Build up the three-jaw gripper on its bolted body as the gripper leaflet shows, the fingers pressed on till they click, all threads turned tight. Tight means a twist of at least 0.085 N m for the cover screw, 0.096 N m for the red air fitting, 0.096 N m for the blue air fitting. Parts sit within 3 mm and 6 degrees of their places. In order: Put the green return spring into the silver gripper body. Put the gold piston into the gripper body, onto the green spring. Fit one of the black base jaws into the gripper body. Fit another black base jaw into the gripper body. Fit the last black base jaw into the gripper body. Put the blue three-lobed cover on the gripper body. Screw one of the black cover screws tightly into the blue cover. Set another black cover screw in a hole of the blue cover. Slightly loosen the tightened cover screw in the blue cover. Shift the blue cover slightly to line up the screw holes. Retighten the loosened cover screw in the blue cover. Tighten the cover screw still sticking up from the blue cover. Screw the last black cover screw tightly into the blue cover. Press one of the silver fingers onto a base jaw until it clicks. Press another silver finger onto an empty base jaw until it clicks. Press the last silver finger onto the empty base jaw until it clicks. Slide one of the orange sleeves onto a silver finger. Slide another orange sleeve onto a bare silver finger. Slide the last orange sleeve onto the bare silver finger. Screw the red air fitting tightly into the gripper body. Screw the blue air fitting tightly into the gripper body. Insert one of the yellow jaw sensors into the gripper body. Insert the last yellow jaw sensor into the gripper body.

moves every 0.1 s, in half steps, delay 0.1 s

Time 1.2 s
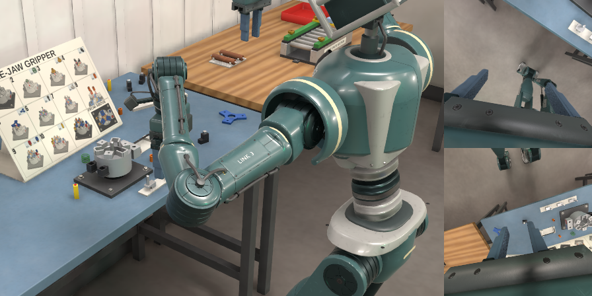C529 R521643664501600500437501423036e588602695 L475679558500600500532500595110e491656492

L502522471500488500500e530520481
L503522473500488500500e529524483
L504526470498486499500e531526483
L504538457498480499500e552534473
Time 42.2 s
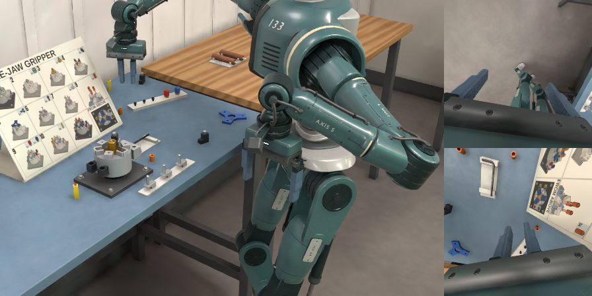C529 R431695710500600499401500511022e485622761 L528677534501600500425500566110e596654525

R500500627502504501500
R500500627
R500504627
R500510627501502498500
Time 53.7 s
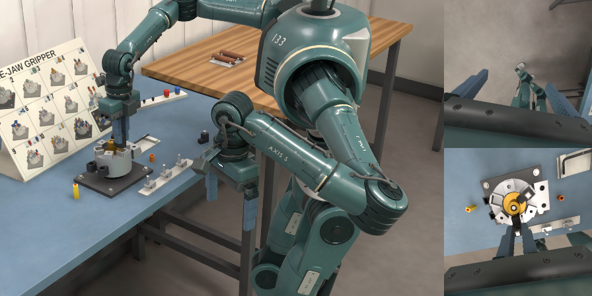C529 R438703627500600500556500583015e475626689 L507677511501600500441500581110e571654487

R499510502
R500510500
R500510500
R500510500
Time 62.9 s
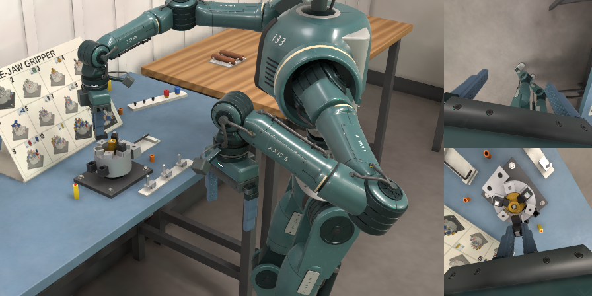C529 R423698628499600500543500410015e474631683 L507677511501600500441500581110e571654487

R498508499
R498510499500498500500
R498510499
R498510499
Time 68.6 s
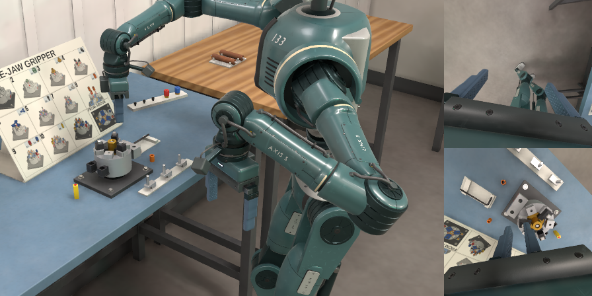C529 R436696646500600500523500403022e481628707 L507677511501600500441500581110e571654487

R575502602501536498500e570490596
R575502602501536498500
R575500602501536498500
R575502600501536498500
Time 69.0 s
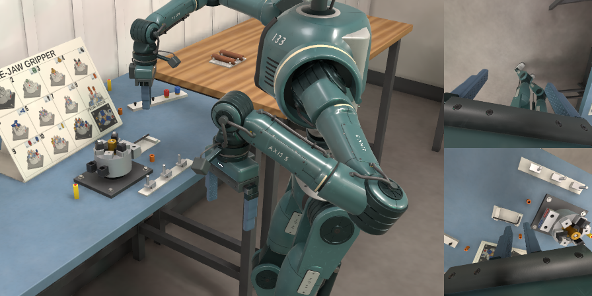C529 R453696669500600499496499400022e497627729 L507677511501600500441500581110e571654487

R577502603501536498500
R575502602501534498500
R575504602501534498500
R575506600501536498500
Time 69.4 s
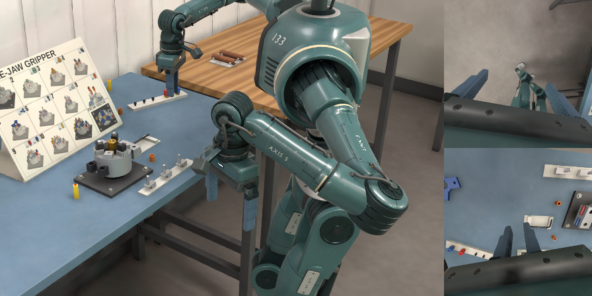C529 R471696693500600499467499406022e528630748 L507677511501600500441500581110e571654487

R573516600503536499500
R573526600503534499500
R571540594501532498500
R568550591500532500500e609520491
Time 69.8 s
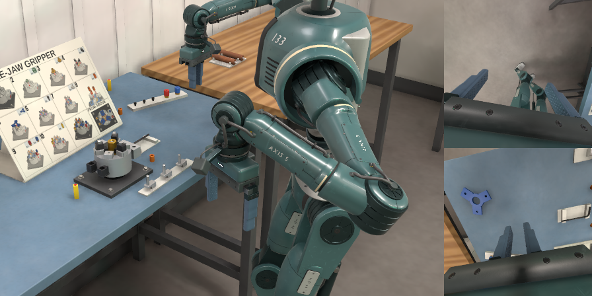C529 R485699712500600500446500416022e549633751 L507677511501600500441500581110e571654487

R564558585502530501500
R559560580502528501500
R552558569501524498500
R539550554501518498500
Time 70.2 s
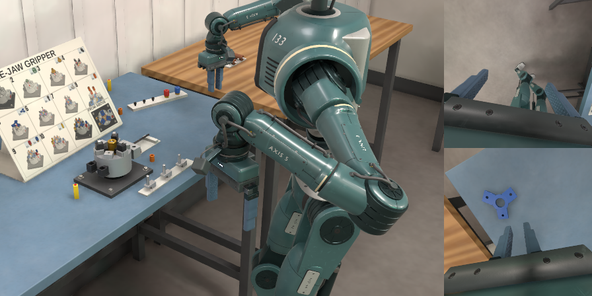C529 R499711731500600500428500430022e570636749 L507677511501600500441500581110e571654487

R521538531500510500500
R509528511e503504499
R501516503502502501500e500506500
hold
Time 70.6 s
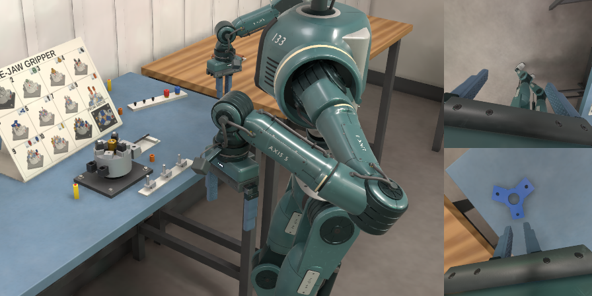C529 R505720739500600499422500437022e574636748 L507677511501600500441500581110e571654487

hold
hold
hold
R500500500500500500518
hold
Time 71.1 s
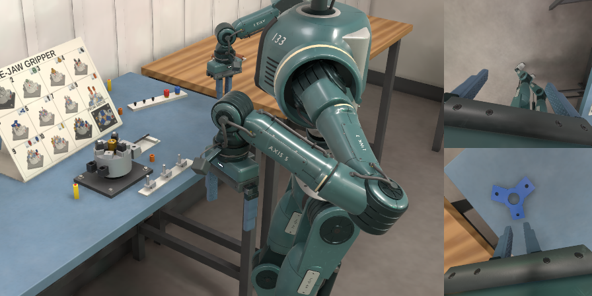C529 R505721739500600500422500438022e574636748 L507677511501600500441500581110e571654487

hold
hold
hold
R501510498
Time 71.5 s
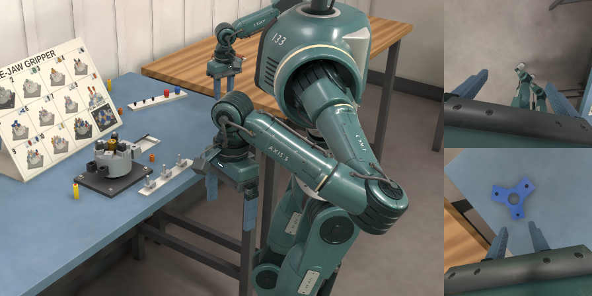C529 R505721739500600500422500438040e574636748 L507677511501600500441500581110e571654487

R502522494
R503542492500498500500
R505558493
R504552495
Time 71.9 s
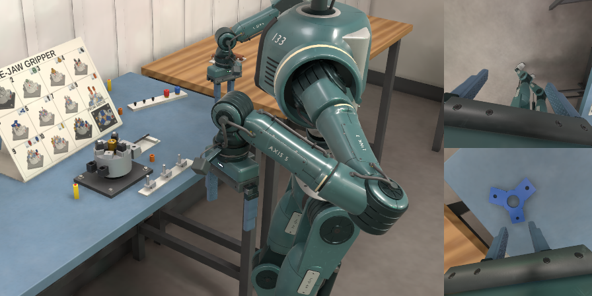C529 R505727738501600500422500437040e569636749 L507677511501600500441500581110e571654487

R501534498
R501516498e482494504
hold
hold
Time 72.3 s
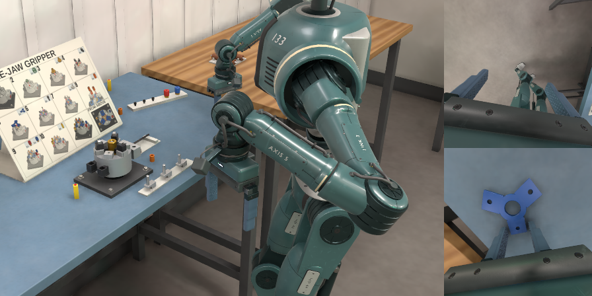C529 R506734737501600500422500437040e565635750 L507677511501600500441500581110e571654487

hold
R500500500500500500483
hold
hold
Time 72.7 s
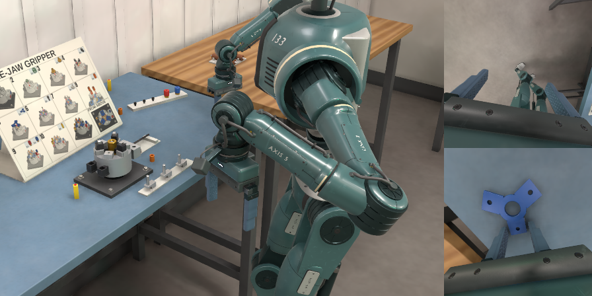C529 R506734737500600500422500437030e565635750 L507677511501600500441500581110e571654487

hold
hold
hold
R500490500
R500476500
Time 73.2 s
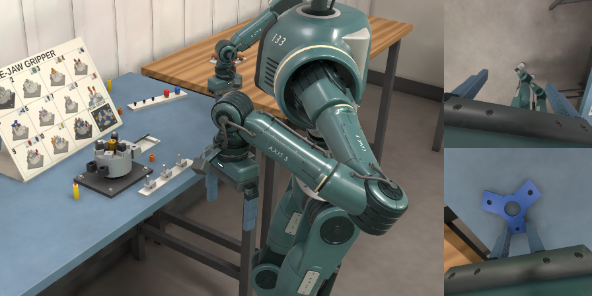C529 R506734737501600500422500437030e565635750 L507677511501600500441500581110e571654487

R498454499
R496434494
R481422476500498500500
R463418455500496500500e493506502
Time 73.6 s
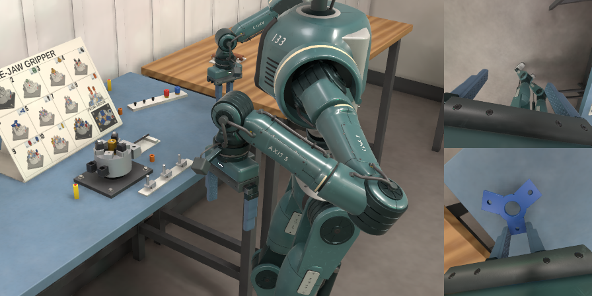C529 R505722736500600500423500437030e571634749 L507677511501600500441500581110e571654487

R448420437498494499500e459506509
R440426428498494499500e437502512
R436434423499494497500e416500511
R432442421500492500500
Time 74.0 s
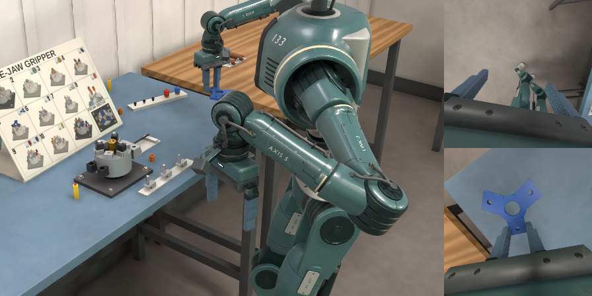C529 R491703720501600500426500433030e558635751 L507677511501600500441500581110e571654487

R430454416500492500500
R427466411498492499500
R422480407498492499500
R422492407500492500500
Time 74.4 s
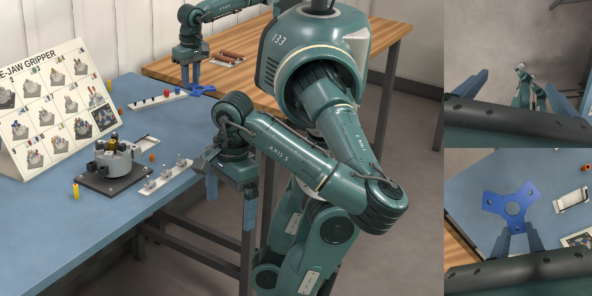C529 R477696703501600500430501429030e539632750 L507677511501600500441500581110e571654487

R423496405500492500500
R423498405497492501500
R422498407497492501500
R422500407499492502500e400490427
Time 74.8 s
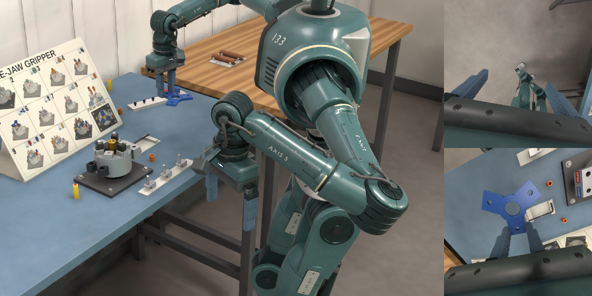C529 R458695680502600500434501425030e507629737 L507677511501600500441500581110e571654487

R423500405499492502500
R420498407500492500500
R421502409500492500500
R421504409499490502500
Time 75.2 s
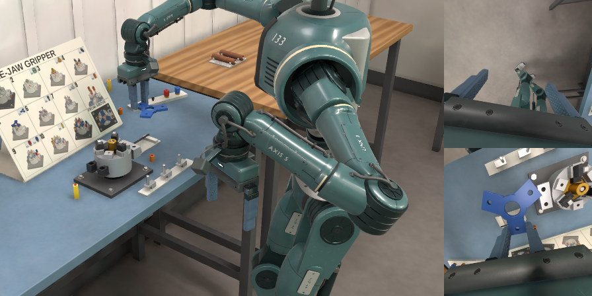C529 R443696662502600500438502421030e491628723 L507677511501600500441500581110e571654487

R425508411497492501500
R430512416497492501500
R439516430499494502500
R451520447499494502500
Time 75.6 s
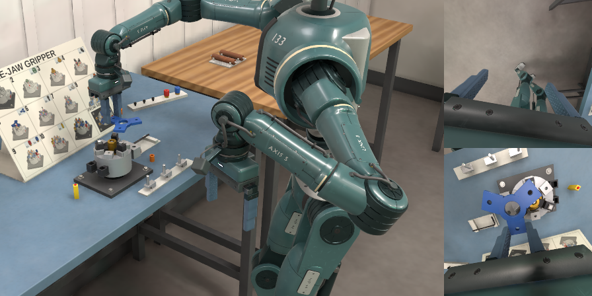C529 R428698643502600499443501418030e478631701 L507677510501600500441500581110e571654487

R470522471
R487520489
R494512500
hold
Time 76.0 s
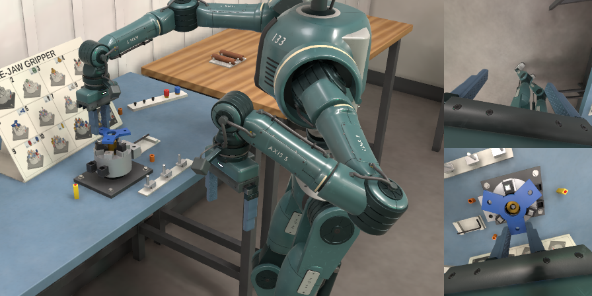C529 R423702637502600499445500417030e475634690 L507677511501600500441500581110e571654487

hold
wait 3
R499502502
R499508502502500501500
R499512502501500503500
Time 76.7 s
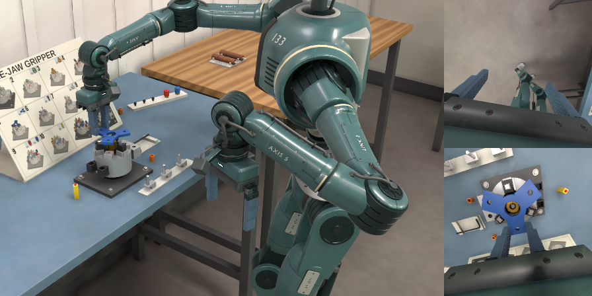C529 R422702637502600499445500417030e475635690 L507677511501600500441500581110e571654487

R500512500
R502510501
R502510501
R500510500
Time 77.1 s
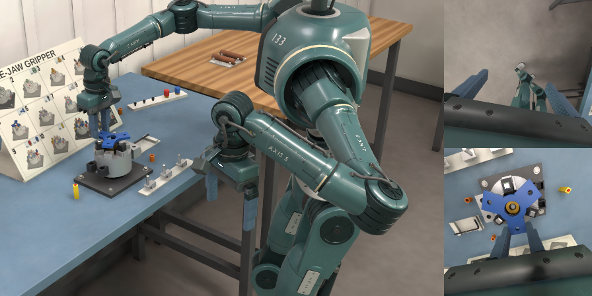C529 R423705637500600500445500417030e475636690 L507677511501600500441500581110e571654487

R498510499
R500510500
R500510500
R500512500
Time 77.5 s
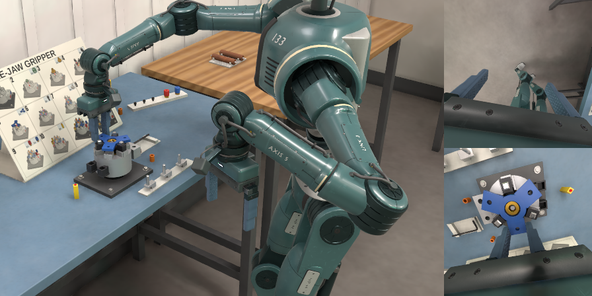C529 R422707637500600500445500417030e475637689 L507677511501600500441500581110e571654487

R500512500
R500508500
hold
hold
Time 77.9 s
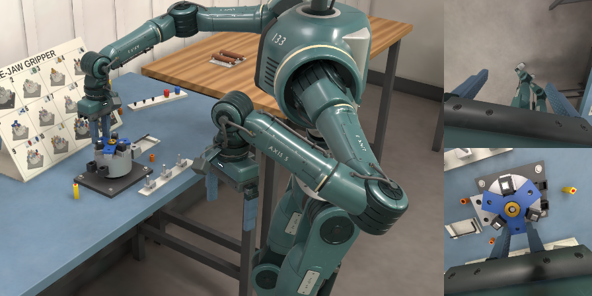C529 R422709637500600500445500417030e475638689 L507677511501600500441500581110e571654487

R500504500500500500510
R500504500500500500504
R500498500
R500484500
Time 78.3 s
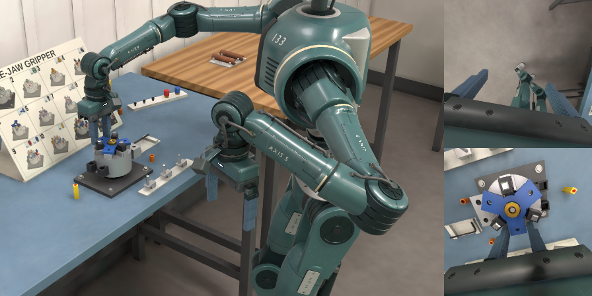C529 R422710637500600500445500417034e475639689 L507677511501600500441500581110e571654487

R500464500
R501444503
R503444528500502500500
R506460570500506500500e517470561 Le500502500
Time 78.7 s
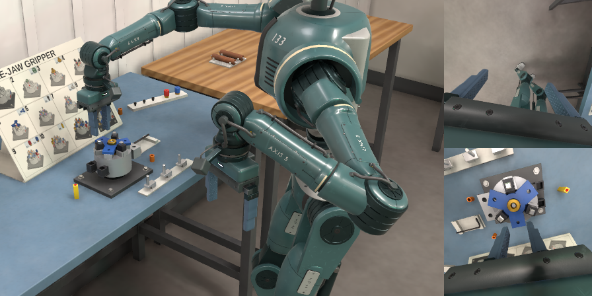C529 R423701638500600500445500417034e475635690 L507677510501600500441500581110e571654487

R509478603500510500500
R508492617500512500500
R509500620500510500500
R509500622501510498500
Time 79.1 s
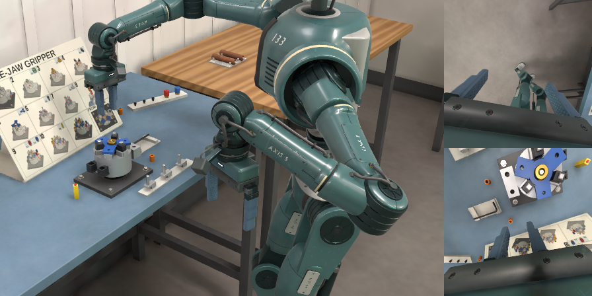C529 R424697660500600500439499421034e481630706 L507677511501600500441500581110e571655487

R509500620501510498500
R509500620500510500500
R509500620500510500500
R509500620500510500500
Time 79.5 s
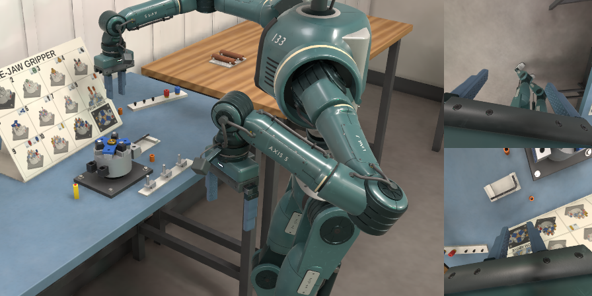C529 R426697687500600499433499426034e490631722 L507677511501600500441500581110e571655487

R509504620503510499500e539496539
R509510620503512499500 Le503494499
R508520617500510500500
R511534616500510500500
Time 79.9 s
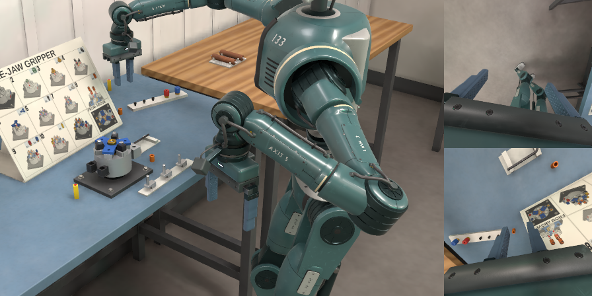C529 R428698713500600500427500432034e499630731 L507677510501600500441500581110e571654487

R509544609500510500500
R507550602502510501500
R506554587502508501500
R506552570
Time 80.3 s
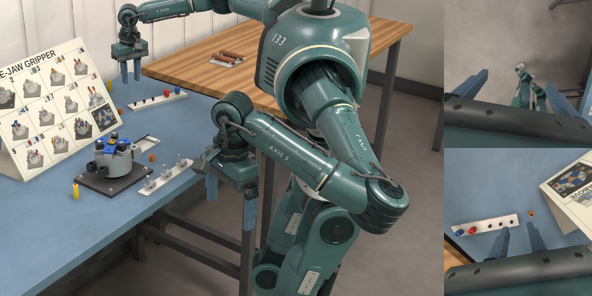C529 R430708736500600500422500437034e503635735 L507677511501600500441500581110e572654487

R504542544502504501500
R502530520
R500520506
hold
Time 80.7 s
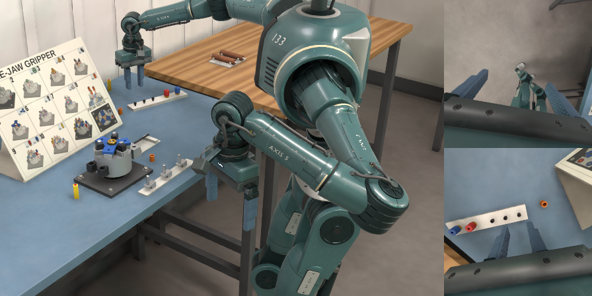C529 R431717744500600500421500439034e502640733 L507677511501600500441500581110e572654487

hold
hold
R499510496500500500486
R500526494
R501546490500498500500
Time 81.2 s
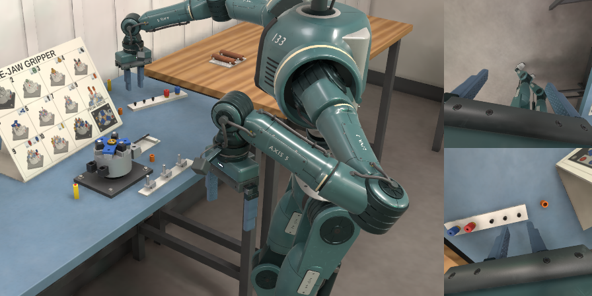C529 R430718744500600500421500439031e502641733 L507677511501600500441500581110e572654487

R502560488
R501552492
R501534498
R500516500
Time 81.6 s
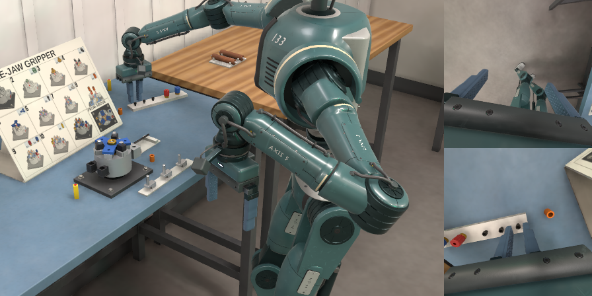C529 R431730742500600500421500438020e500647730 L507677511501600500441500581110e572654487

R500504500
hold
hold
R500500500500500500487
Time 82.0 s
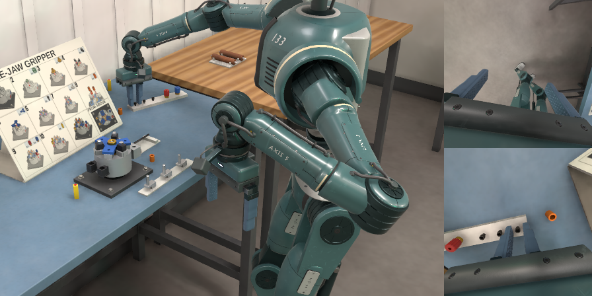C529 R431731742500600500421500438020e500647730 L507677511501600500441500581110e572654487

hold
hold
hold
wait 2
R500490500
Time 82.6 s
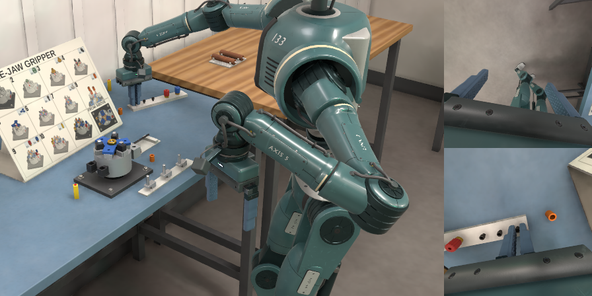C529 R431731742500600500421500438008e500647730 L507677511501600500441500581110e572654487

R500476500
R500452500
R500434494
R497420472
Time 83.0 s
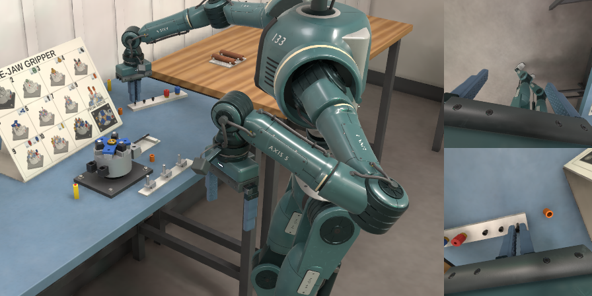C529 R431725742500600500421500438008e501644732 L507677511501600500441500581110e572654487

R496416444
R495422418498498499500
R494432401e494464498
R493446392
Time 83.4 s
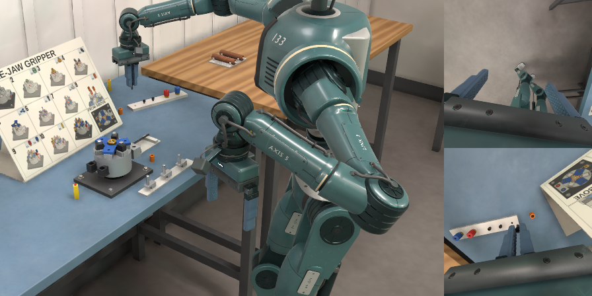C529 R430708731500600500422500438008e504636735 L507677511501600500441500581110e572654487

R493458385501498498500
R493474381
R491484378
R492494377498498499500
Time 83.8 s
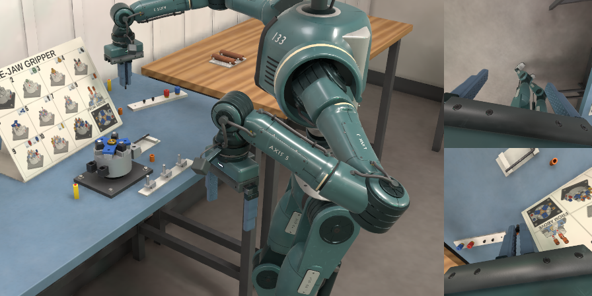C529 R428698703500600501422501437008e497631729 L507677511501600500441500581110e572653487

R490498376e454494448
R492500377500498500500e451492441
R492500377500498500500
R492500377
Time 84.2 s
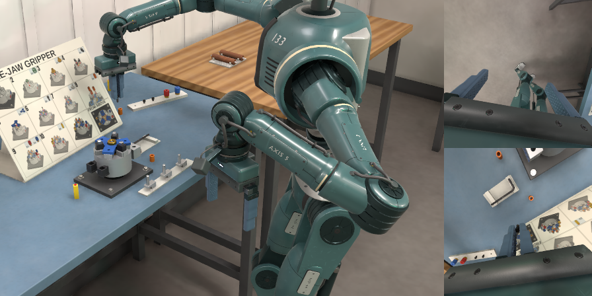C529 R427697679500600501423501436008e489630720 L507677511501600500441500581110e572654487

R493500379
R493500381500498500500
R492502387
R494504403499498502500
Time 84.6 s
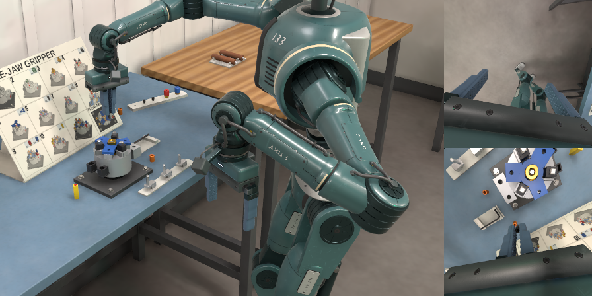C529 R425697649501600501424501435008e478631699 L507677511501600500441500581110e572654487

R495506424
R497512454
R499516478
R499512496
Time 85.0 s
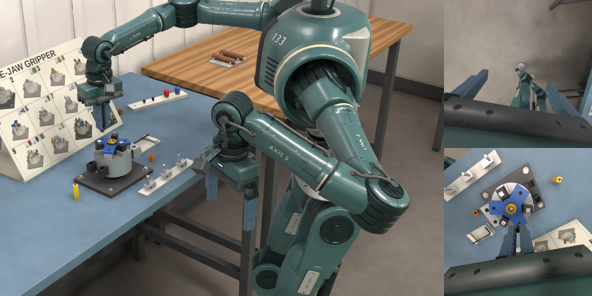C529 R424699636500600501424501435008e475632690 L507677510501600500441500581110e572654487

hold
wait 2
R500500500
R497504501498500499500
R497506503
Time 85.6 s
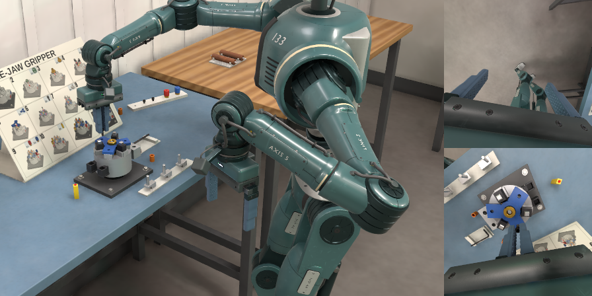C529 R424700635500600501424500434008e475633690 L507677511501600500441500581110e572654487

R499508504
R499508504
R499510504
R497508503
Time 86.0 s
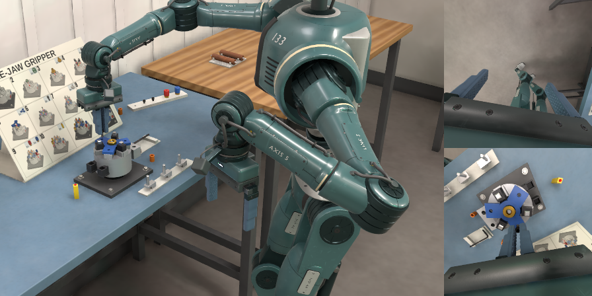C529 R424702636500600500424500434008e475634690 L507677511501600500441500581110e572654487

R497508503
R499508504
R498510506
R498510506
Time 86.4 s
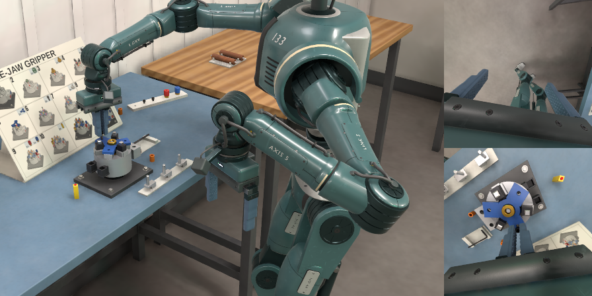C529 R423704636500600500424500434008e475635690 L507677511501600500441500581110e572654487

R499510502
R501508498
hold
R501504498
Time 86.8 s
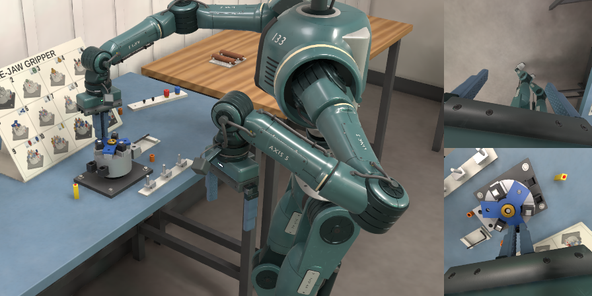C529 R423706637500600500424500435008e475636690 L507677511501600500441500581110e572654487

R500506500
R500508500
R500506500
hold
